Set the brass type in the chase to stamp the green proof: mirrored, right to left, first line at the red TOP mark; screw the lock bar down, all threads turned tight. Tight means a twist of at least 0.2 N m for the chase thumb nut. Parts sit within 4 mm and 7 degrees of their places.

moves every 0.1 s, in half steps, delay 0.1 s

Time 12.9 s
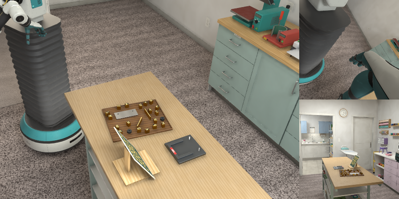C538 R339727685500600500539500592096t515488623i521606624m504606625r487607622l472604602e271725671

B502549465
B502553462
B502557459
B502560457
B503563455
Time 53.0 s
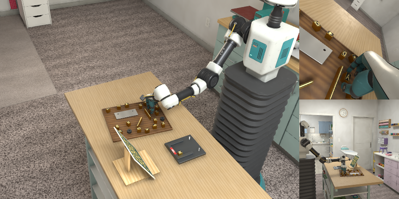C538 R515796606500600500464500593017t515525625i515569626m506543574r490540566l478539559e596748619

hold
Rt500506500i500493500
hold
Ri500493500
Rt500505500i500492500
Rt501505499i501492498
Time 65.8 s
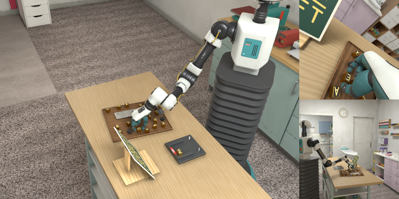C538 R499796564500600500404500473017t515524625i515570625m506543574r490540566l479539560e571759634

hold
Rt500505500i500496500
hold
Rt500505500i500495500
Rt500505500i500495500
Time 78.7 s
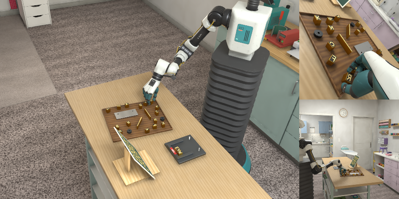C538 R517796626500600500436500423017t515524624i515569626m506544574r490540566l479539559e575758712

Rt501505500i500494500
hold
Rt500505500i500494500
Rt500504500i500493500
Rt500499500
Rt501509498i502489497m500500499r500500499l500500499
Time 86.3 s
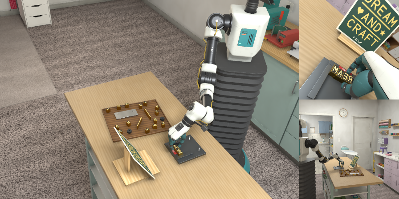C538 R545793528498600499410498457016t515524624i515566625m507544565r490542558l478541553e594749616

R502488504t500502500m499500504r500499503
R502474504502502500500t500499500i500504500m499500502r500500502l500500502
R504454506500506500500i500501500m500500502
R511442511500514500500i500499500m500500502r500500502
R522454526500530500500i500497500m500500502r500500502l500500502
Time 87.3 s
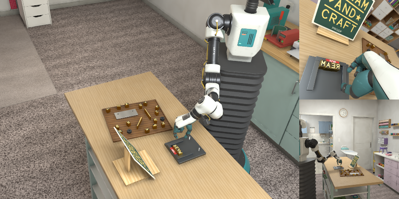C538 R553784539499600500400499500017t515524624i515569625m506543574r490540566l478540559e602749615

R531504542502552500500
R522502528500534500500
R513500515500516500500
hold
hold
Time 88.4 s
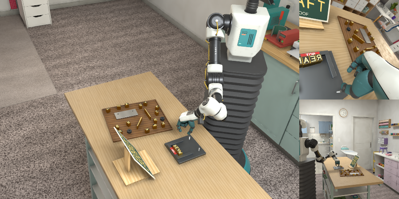C538 R557786550500600500409500541017t515524624i515569625m506543574r490540566l478540559e605749615

R502498500 B513508447
B516510438
B517511430
B518511426
B519512421
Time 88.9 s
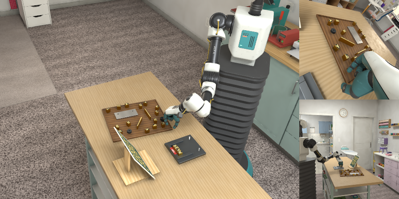C538 R538786563500600500420500560017t515524624i515569625m506543574r490540566l478540559e598749617

B520512419
B520512421
B519512423
B518512426
B517511432
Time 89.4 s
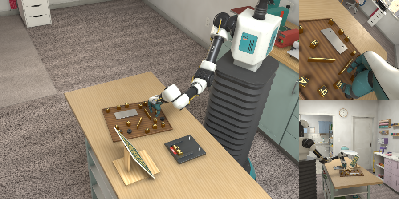C538 R517786589500600500440500580017t515524624i515569625m506543574r490540566l478540559e590749623

B515509439
B513508447
B511507456
B508505467
B505503480
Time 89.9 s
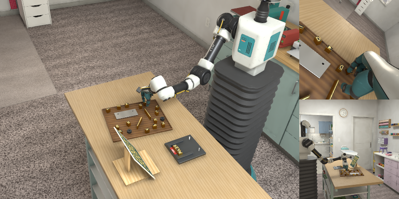C538 R507786611500600500459500591017t515524624i515569625m506543574r490540566l478540559e586749629

B502502491
hold
hold
hold
hold
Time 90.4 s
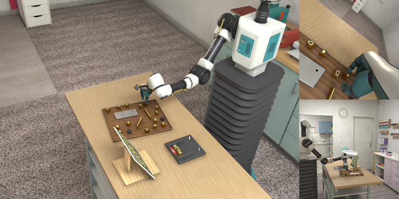C538 R506786615500600500463500593017t515524624i515569625m506543574r490540566l478540559e586749630

R494504500
R488512503500502500500
R478522506
R474530506500504502500
R480534506
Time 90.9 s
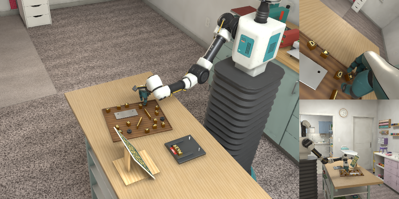C538 R503789615500600500463500593017t515524624i515569625m506543574r490540566l478540559e583748630

R492532503
R500522500
R502510498500500500500
R504504500
R502498500
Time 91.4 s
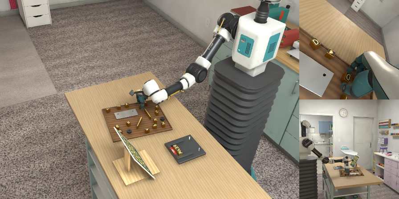C538 R500796616500600500465500594017t515524624i515569625m506543574r490540566l478540559e581746630

hold
Rt500505500i500496500
hold
Ri500496500
Rt500504500i500496500
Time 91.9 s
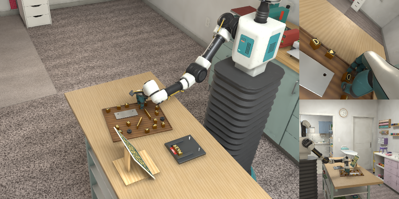C538 R500796616500600500465500594013t515527624i515567625m506543574r490540566l478540559e581746630

Rt500504500i500496500
Ri500495500
Rt500504499i500495499
Rt501515495i502485495m500500497r500500498l501500498
Rt502525491i504476490r500500497
Rt503527489i505474489m500500497l501500497
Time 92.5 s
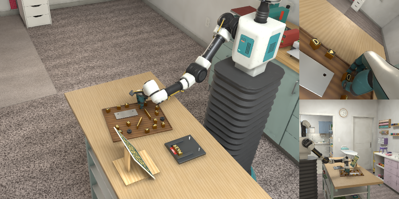C538 R500796616500600500465500594008t515530624i515563625m506543574r490540566l478540559e581746630

Rt503528489i505473489m500500497r500500497
Rm500500497r500500497l500500498
Rm500500497r500500497l500500498
Ri505473488m500500497r500500497l500501498
hold
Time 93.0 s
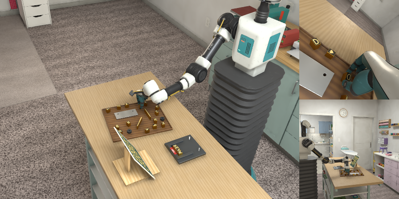C538 R500796616500600500465500594006t515532624i515562625m507544569r490540561l479540555e581746630

Rm500500497r500501497l500501498
R502490500
R504478500m500500497l500501498
R504460502r499501498l500501498
R504440504500496500500
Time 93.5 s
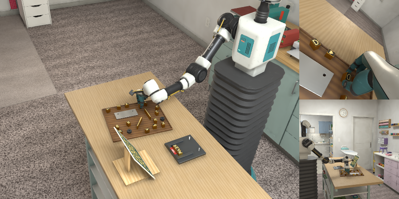C538 R500795616500600500465500594006t515532624i516562625m507544565r491541558l478541552e581746630

R505434518500486500500m500501499r499501499
R509446543500470500500
R515470571500452500500m500501499r500502500
R517486593500438500500
R520494603502430500500
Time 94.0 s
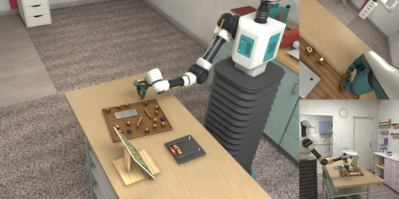C538 R502783624500600500447500584007t515532624i516562625m507545563r490542556l478542551e585753638

R520494601502430502500
R516494581500440502500
R512494557500456500500
R508494529500476500500
R505496510
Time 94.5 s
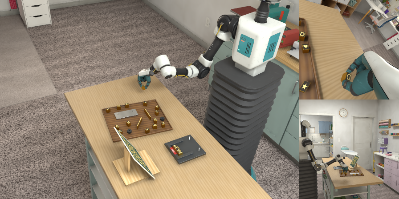C538 R506782646500600500410500544007t515532624i516562625m507545563r490543556l478542551e594764670

R502498500500498500500
hold
R502496500
hold
B500500505
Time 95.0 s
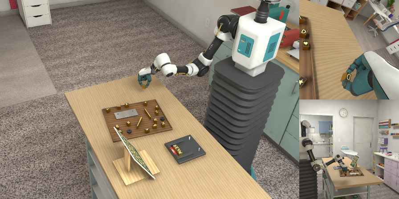C538 R506782648500600500409500540007t515532624i516562625m507545563r490543556l478542551e594764674

B499499515
B499499527
B499499537
B499499547
B498498556
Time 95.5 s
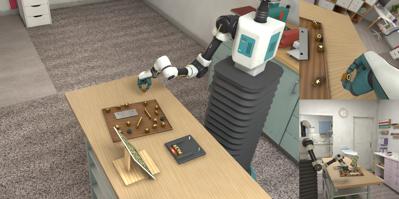C538 R506782635500600500405500532007t515532624i516562625m507545563r490543556l478542551e592764670

Rt504528489r500500499 B498498565
B498497570
B498497574
B497497579
B497498581
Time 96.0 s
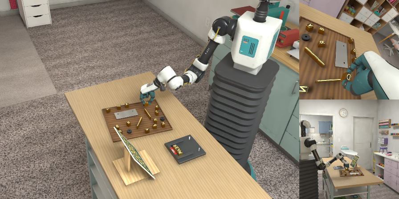C538 R510782600500600500400500508007t516532624i516562625m507545563r490543556l478542551e585764656

B498498580
B498497579
B498497577
B498498571
B498498566
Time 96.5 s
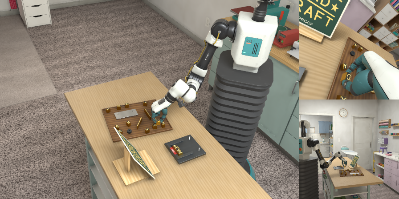C538 R526782562500600500402500479007t516532624i516562625m507545563r490543556l478542551e582764637

B498498559
B498498550
B498499540
B499499529
B500499518
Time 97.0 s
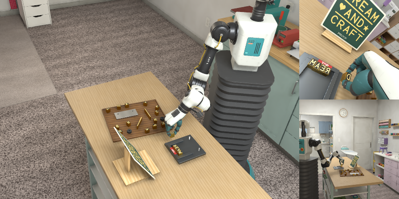C538 R542782540500600500408500461007t516532624i516562625m507545563r490543556l478542551e583764623

B500500508
hold
hold
hold
hold
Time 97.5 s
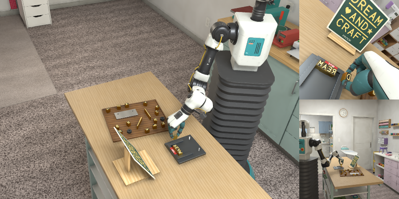C538 R544782538500600500409500458007t516532624i516562625m507545563r490543556l478542551e583764621

hold
R514504497500498502500
R527514492498496502500
R531522492
R526526494500498502500
R516532497
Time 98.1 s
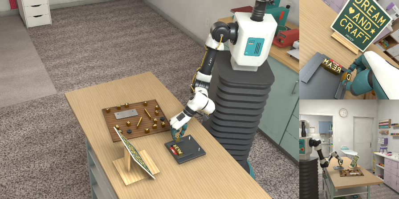C538 R548785537499600499410499457007t516532624i516562625m507545563r490543556l478542551e588765621

R506536500
R500530502498500500500
R496516502
R496504502
R494500500t505527489
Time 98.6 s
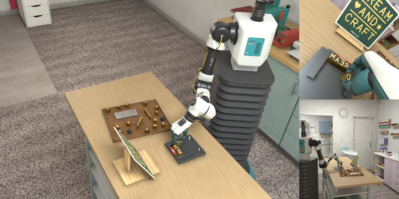C538 R549793536498600499410498457007t516532624i516562625m507545563r490543556l478542551e591766623

R490498497
R483498493
R481498489
R479498490
R483498491
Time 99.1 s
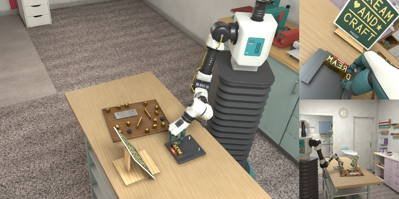C538 R545793535498600499410498457007t518532624i516562625m507545563r490543556l478542551e588765622

R490498495
Rt501528489i504476490
hold
R498500498
hold
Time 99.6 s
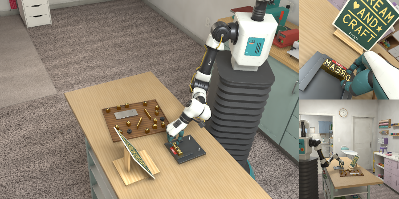C538 R543793534499600499410498456008t518529625i516560624m507545563r490543556l478542551e585764621

hold
R502498500
R506498502t500530488i504478491
R514498505
R523496506t500531488i504477490
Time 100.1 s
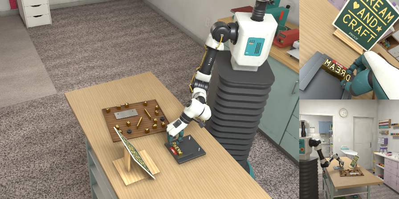C538 R544793534498600499410498457008t518530624i517560625m507545563r490543556l478542551e586765621

R527494508
R527494508t504528489i502474488
R523492506
R516490503
R508480501
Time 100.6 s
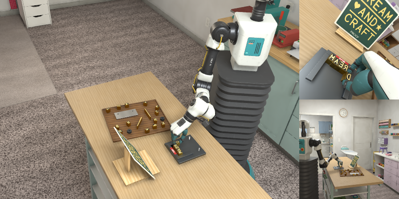C538 R549793536498600499410498457006t515532624i515563625m507545563r490543556l478542551e590766623

R502470500
R496458500500498500500
R492458501
R486460499502500498500
R482470499
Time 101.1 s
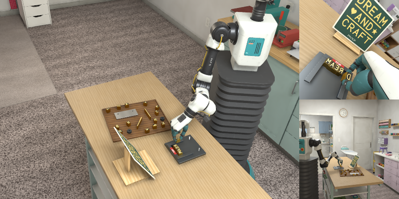C538 R548785536499600499410498456006t516532624i515563625m507545563r490543556l478542551e589765621

R488480499502500498500
R496490500
hold
hold
R512506503498498502500
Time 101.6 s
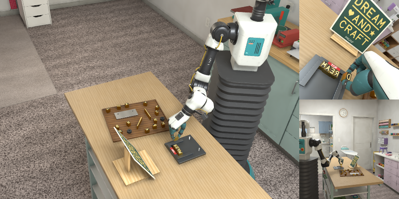C538 R545782536500600500410500456006t516532624i515563625m507545563r490543556l478542551e585764619

R522516502
R524526502498500502500
R518528501
R510534503500500502500
R502534502
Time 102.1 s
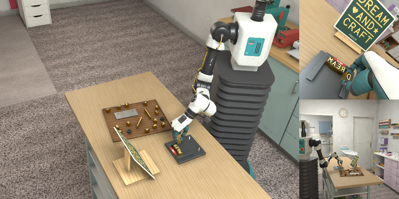C538 R549788536499600499410498456006t516532624i515563625m507545563r490543556l478542551e590766622

R500526502
R498514502
R496504502
R494498500
R490498497
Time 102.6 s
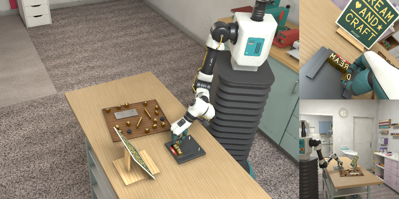C538 R548793536498600499411498455006t516532624i515563625m507545563r490543556l478542551e590766624

R483498493
R479498490
R479498490t502526490
R483498491
R490498495
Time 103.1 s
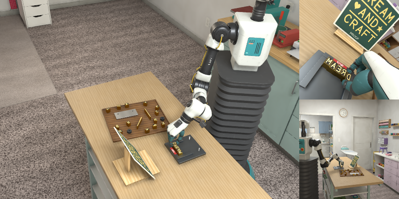C538 R544793534498600499411498455007t516531624i515561625m507545563r490543556l478542551e586765622

hold
Rt502530488i504477490
hold
hold
hold
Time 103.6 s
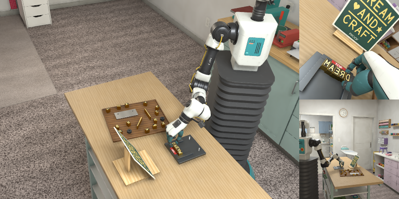C538 R543793534498600499410498456008t516530625i521560625m507545563r490543556l478542551e585764621

hold
Rt502521493i498481492
Rt501506498i499495498
Rt500499500i501501500
Rt500497500i501503500
Rt500496500i501505500
Ri501504501
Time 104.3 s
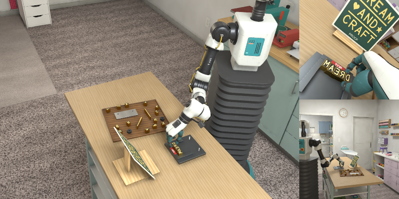C538 R542793534498600499410498456011t516527625i521561625m507545563r490543556l478542551e585764621

R504498500
R502488502i501504501
R502474500500498500500t500492500i500513501m500499503r500498502l500499502
R500454500500496500500t500481500i498524500m500499507r500499504l500499503
R496446500500488500500t499471499i496532500m500498507r500497505l501498506
